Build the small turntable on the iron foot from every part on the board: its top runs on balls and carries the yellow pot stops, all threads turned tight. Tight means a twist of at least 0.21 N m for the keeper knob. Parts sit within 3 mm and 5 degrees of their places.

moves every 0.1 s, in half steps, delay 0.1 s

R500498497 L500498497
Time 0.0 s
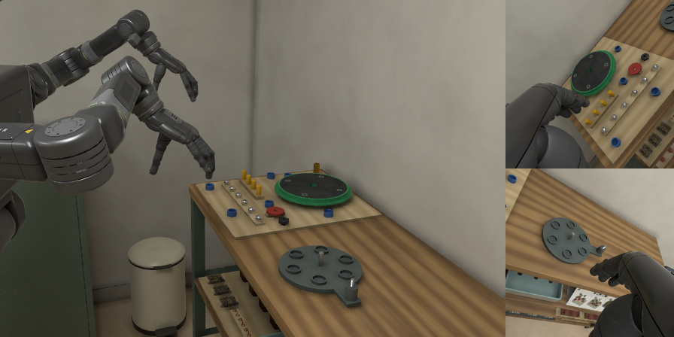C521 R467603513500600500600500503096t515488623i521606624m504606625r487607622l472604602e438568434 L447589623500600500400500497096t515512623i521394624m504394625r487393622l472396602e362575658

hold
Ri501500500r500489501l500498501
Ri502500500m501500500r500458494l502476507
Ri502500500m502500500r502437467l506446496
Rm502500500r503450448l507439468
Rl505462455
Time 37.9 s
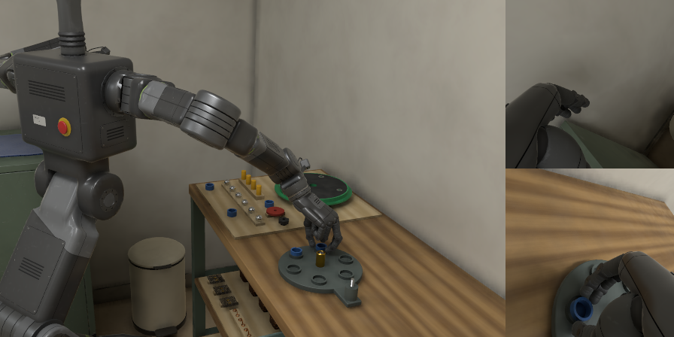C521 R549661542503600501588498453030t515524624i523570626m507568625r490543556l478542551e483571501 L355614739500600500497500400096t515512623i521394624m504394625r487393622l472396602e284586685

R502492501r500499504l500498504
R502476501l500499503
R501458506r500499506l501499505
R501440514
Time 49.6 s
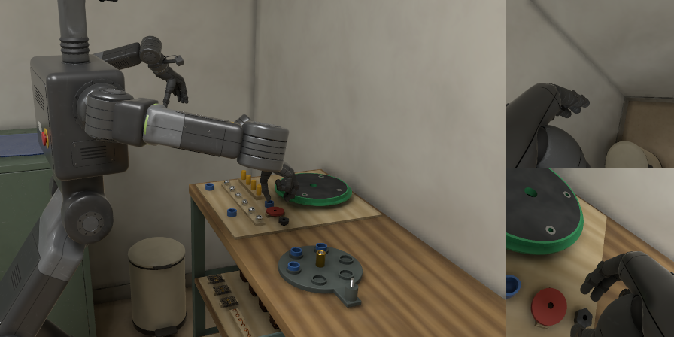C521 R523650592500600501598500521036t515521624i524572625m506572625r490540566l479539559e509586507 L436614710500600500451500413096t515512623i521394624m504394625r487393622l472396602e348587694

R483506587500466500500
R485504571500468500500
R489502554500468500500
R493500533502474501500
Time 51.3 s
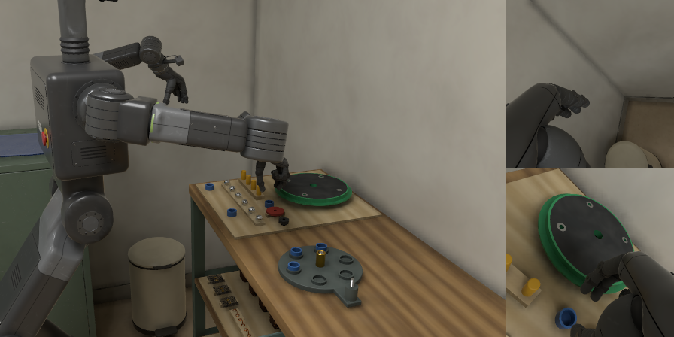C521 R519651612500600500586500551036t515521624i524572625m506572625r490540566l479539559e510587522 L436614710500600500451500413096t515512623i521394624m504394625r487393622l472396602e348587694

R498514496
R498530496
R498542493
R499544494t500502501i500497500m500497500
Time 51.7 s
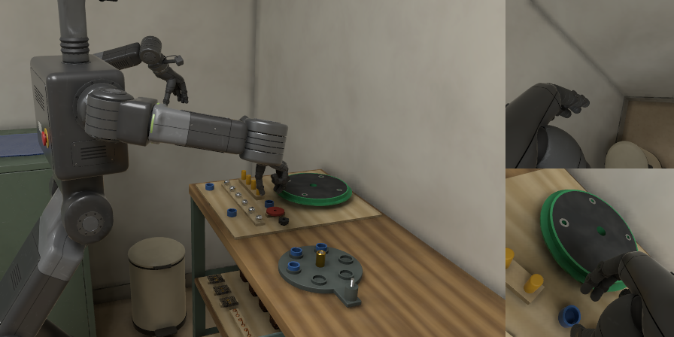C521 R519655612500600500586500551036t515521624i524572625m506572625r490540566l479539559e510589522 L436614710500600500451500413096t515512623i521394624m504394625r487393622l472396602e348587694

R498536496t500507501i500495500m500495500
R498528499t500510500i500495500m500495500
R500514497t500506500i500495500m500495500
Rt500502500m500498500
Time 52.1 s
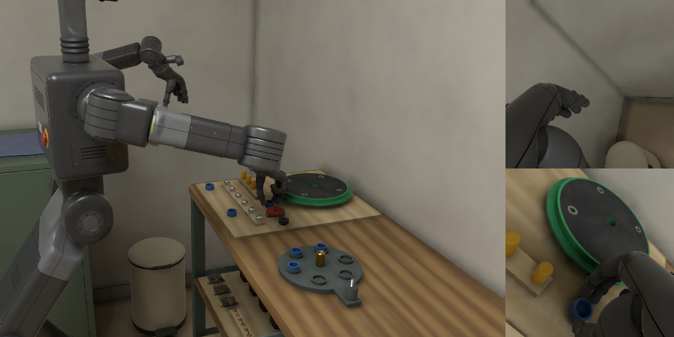C521 R519662611500600500586500551024t515528625i524568625m506567625r490540566l479539559e509593522 L436614710500600500451500413096t515512623i521394624m504394625r487393622l472396602e348587694

Rt500504499i499498499m500498499
Rt501510497i499496499m500496498r500500497l500500498
Rt501513496i499495499m500495498
Rr500500497l501500497
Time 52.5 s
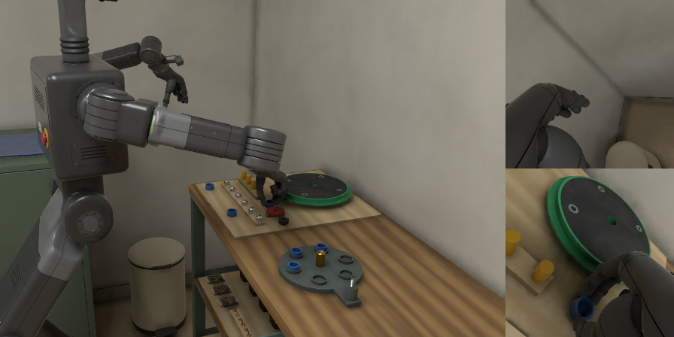C521 R519663611500600500586500551022t515529624i524567625m506566625r490540564l479539558e509593522 L436614710500600500451500413096t515512623i521394624m504394625r487393622l472396602e348587694

Rt501512497i499493498m500494498r500500497
R500488497r500500497l501501498
R500472497r500500497l500500498
R504450493
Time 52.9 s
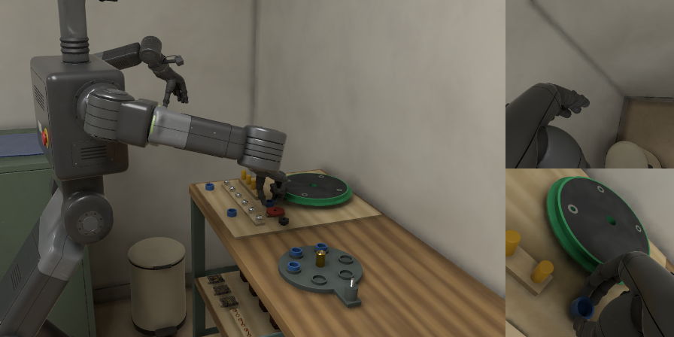C521 R519662611500600500586500551021t515530624i524566625m507565625r490540561l479540555e509593522 L436614710500600500451500413096t515512623i521394624m504394625r487393622l472396602e348587694

R508434484r500501497l500500498
R519432464500504500500
R534446437500512500500
R545464415500520500500r500501498l500501498
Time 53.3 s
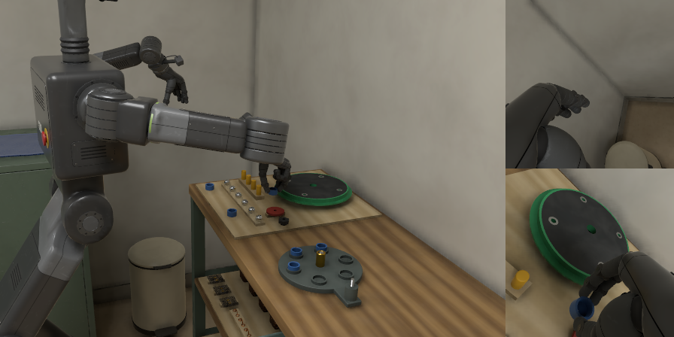C521 R521650607500600500587500549021t515530624i524566625m507565625r490541558l479540553e510587518 L436614710500600500451500413096t515512623i521394624m504394625r487393622l472396602e348587694

R552480403500524500500e493478421
R553492401500524500500
R556498401500522500500r499502499l500501499
R554502404499522502500
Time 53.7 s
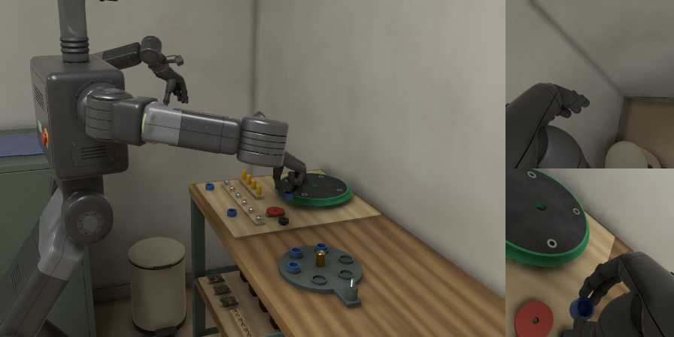C521 R532646588500600500594500535021t515530624i524566625m507565625r490541556l478541551e509582502 L436614710500600500451500413096t515512623i521394624m504394625r487393622l472396602e348587694

R553502401499522502500
R553502401500522500500
R553504401500522500500
R555506403500524500500
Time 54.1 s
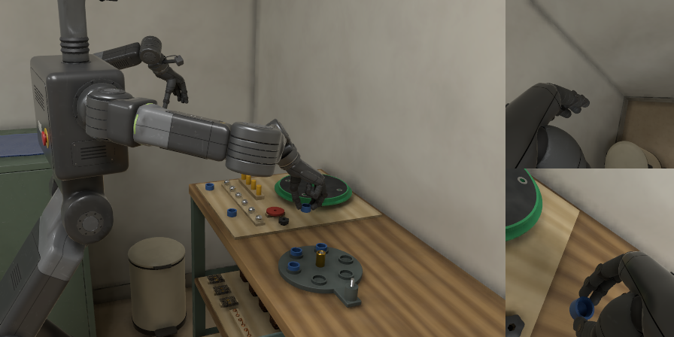C521 R542647568500600500598500520021t515530624i524566625m507565625r490543556l478541551e504582488 L436614710500600500451500413096t515512623i521394624m504394625r487393622l472396602e348586694

R555506403500524500500
R554504404498522499500
R554504404498522499500
R550506412500524500500
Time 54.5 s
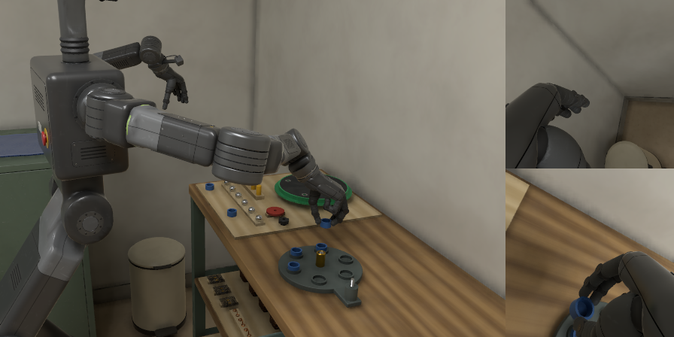C521 R553648549500600500600500504021t515530624i524566625m507565625r490543556l478541551e499581477 L436614709500600500451500413096t515512623i521394624m504394625r487393622l472396602e348586694

R544506419500524500500
R535504436500522500500e488494483
R528502450501522498500e497494495
R518500468500518497500
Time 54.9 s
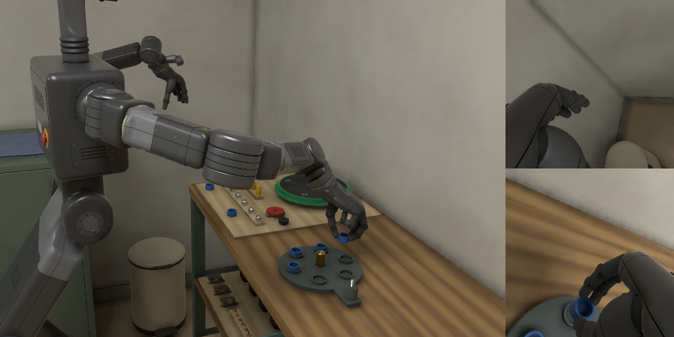C521 R561650534499600500599501488021t515530624i524566625m507565625r490543556l478541551e495581472 L436614709500600500451500413096t515512623i521394624m504394625r487393622l472396602e348586694

R507500485498510499500
hold
hold
hold
hold
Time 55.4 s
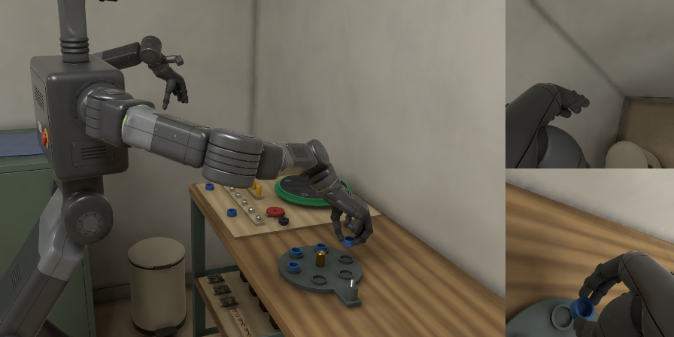C521 R563650531500600500598500482021t515530624i524566625m507565625r490543556l478541551e495581472 L436614709500600500451500413096t515512623i521394624m504394625r487393622l472396602e348587694

R499498502
R500498503
hold
hold
hold
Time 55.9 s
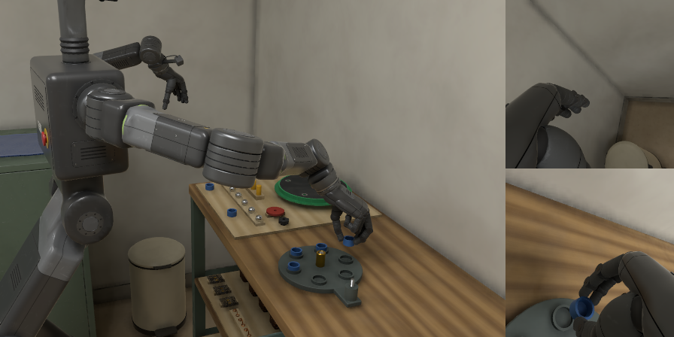C521 R563650531500600500598500482021t515530624i524566625m507565625r490543556l478541551e495581472 L436614709500600500451500413096t515512623i521394624m504394625r487393622l472396602e348587694

R497514500
R496530502
R496544502
R497542500
R498536499
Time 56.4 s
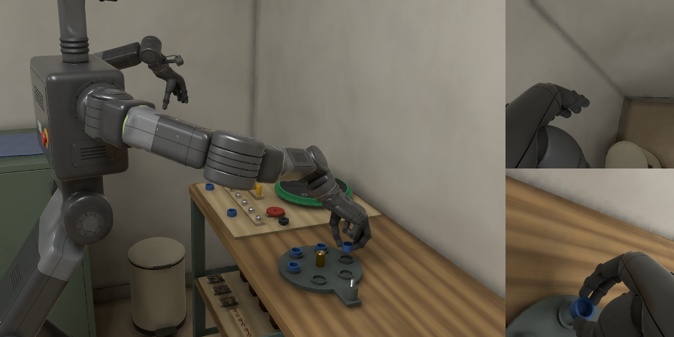C521 R563655531500600500598500482021t515530624i524566625m507565625r490543556l478541551e496582473 L436614709500600500451500413096t515512623i521394624m504394625r487393622l472396602e348587694

R500524500t501509498i499495499m500496499
R500514500t500503500i500498500m500499500
Rt500499500i500501500m500501500
R498500499t500499500i500501500m500501500
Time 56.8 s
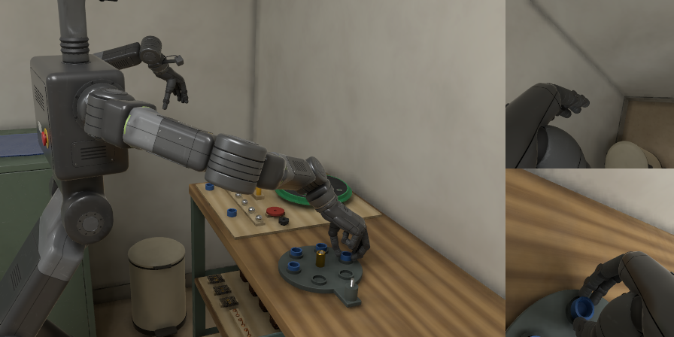C521 R562661531500600500598500482022t515529625i524566625m507566625r490543556l478541551e496584474 L436614709500600500451500413096t515512623i521394624m504394625r487393622l472396602e348587694

Rt500499500i500502500m500502500
Rt500498500i500503500m500503500
Rt500496500i500504500m500504500
Rt500497500i500502500
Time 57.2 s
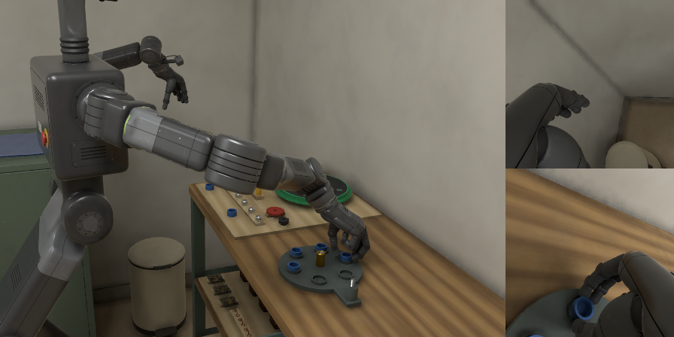C521 R562661531500600500598500482026t515527625i524569626m507568625r490543556l478541551e496584474 L436614709500600500451500413096t515512623i521394624m504394625r487393622l472396602e348587694

Rt500497500r500499502l501498502
R500492500r500498506l501498505
R500476500r500499505l500499504
R496456505r500499503l500501504
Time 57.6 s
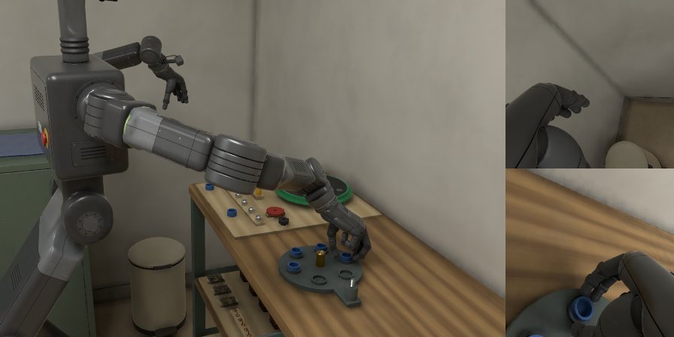C521 R562661531500600500598500482032t515523625i524571626m507571625r490542558l479540553e496584474 L436614709500600500451500413096t515512623i521394624m504394625r487393622l472396602e348587694

R487438515r500498504l500500504
R473436532500496500500t500498500i500502500m500501500l501499504
R453450557500488500500
R437472575502480501500m500501500r500500502
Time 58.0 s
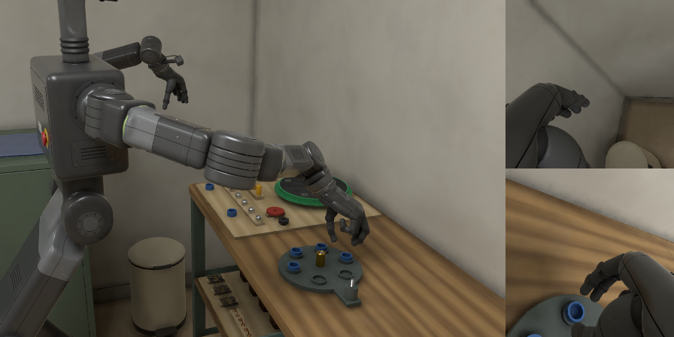C521 R560650535501600500599499483033t515523625i524571626m507571625r490539564l478539558e496581473 L436614709500600500451500413096t515512623i521394624m504394625r487393622l472396602e348587694

R427488588502476501500r500501501e516496524
R426494589499474502500r500501501e522496533
R427496588499474502500
R426498589500474500500
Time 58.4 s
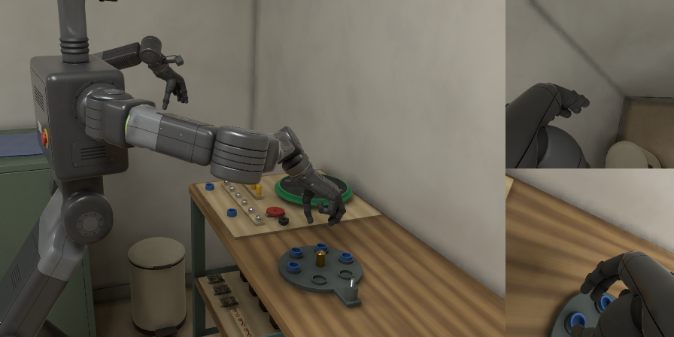C521 R547647551500600500600500498036t515521625i524573626m507572625r490540565l479539560e499581477 L436614709500600500451500413096t515512623i521394624m504394625r487393622l472396602e348587694

R424500588500474500500
R426498589500474500500
R427498588500474500500
R427500588502474501500e525506567
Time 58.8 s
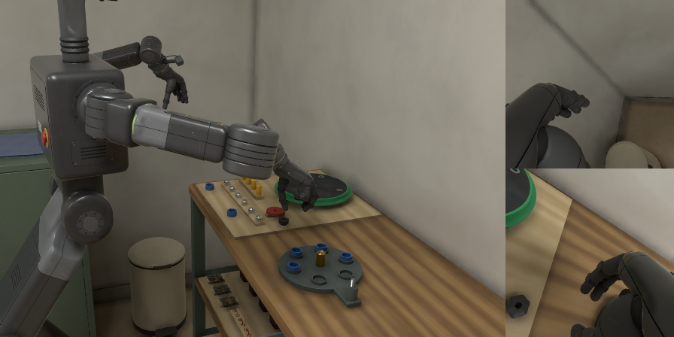C521 R532646569500600500599500516036t515521625i524573626m507572625r490540566l479539560e504582487 L436614709500600500451500413096t515512623i521394624m504394625r487393622l472396602e348586694

R427502588502476501500e524504574
R427502588500476500500
R427502585500474500500
R426502587502474501500
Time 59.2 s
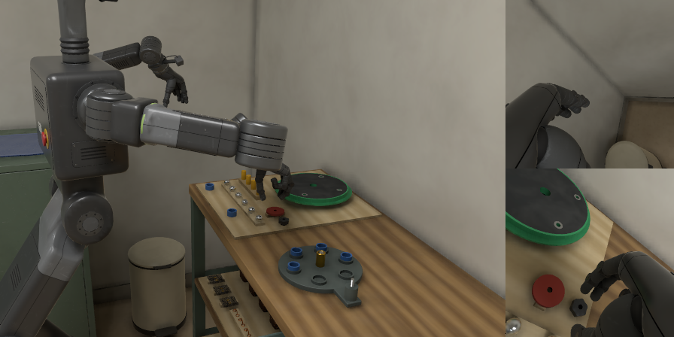C521 R517647587500600500594500533036t515521625i524573626m507572625r490540566l479539560e509584502 L436614710500600500451500413096t515512623i521394624m504394625r487393622l472396602e348587694

R429504586502474501500
R429504586500474500500
R427504585500474500500
R427506585500476500500
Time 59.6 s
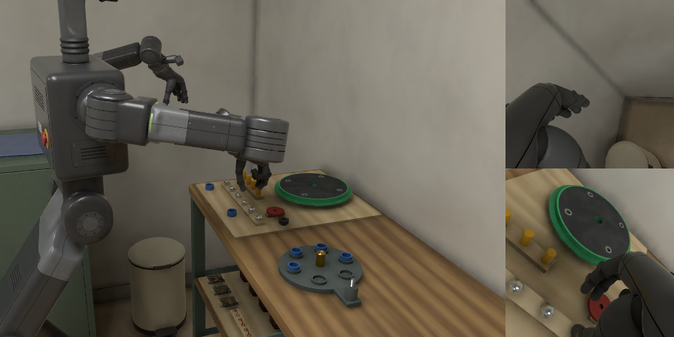C521 R503648605500600500587500550036t515521625i524573626m507572625r490540566l479539560e511586520 L436614710500600500451500413096t515512623i521394624m504394625r487393622l472396602e348587694

R427506585502476501500
R427506585502474501500
R428506583502474501500
R430508582501474498500
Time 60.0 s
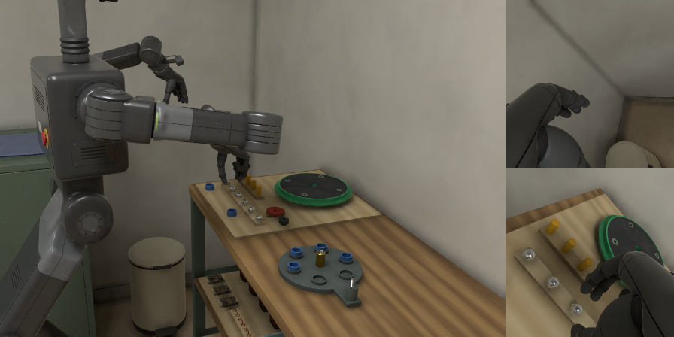C521 R488649623500600500577501564036t515521625i524573626m507572625r490540566l479539560e508588539 L436614710500600500451500413096t515512623i521394624m504394625r487393622l472396602e348587694

R437506573501476498500
R446504562502474501500
R460502548502474501500
R472502531502478501500
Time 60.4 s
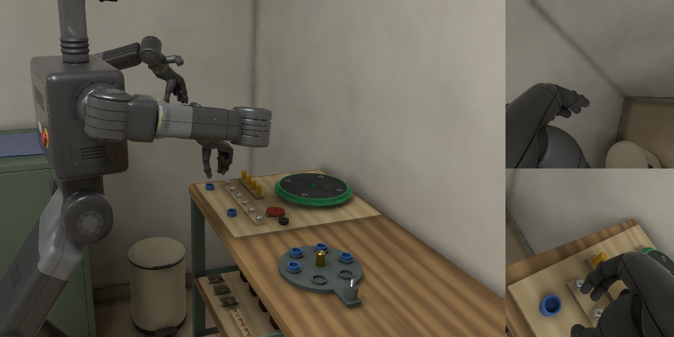C521 R475651639500600499564500577036t515521625i524573626m507572625r490540566l479539560e503589554 L436614710500600500451500413096t515512623i521394624m504394625r487393622l472396602e348587694

R486500514501488498500
hold
hold
R500498497502500501500
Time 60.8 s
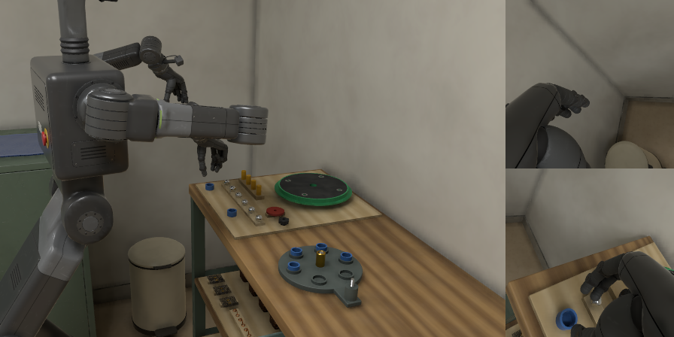C521 R472651643500600500556500583036t515521625i524573626m507572625r490540566l479539560e501589557 L436614710500600500451500413096t515512623i521394624m504394625r487393622l472396602e348587694

hold
R500502497
R501516496
R501530493
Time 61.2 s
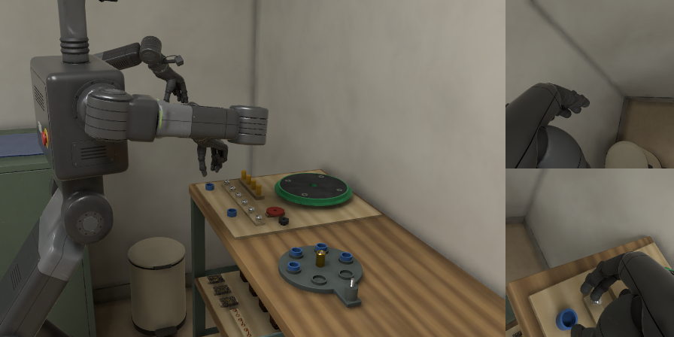C521 R472652643500600500556500583036t515521625i524573626m507572625r490540566l479539560e501590557 L436614710500600500451500413096t515512623i521394624m504394625r487393622l472396602e348587694

R502542491
R501542493t500505500i500495500m500496500
R501536496t500506500i500494500m500495500
R500524497t500506500i500494500m500495500
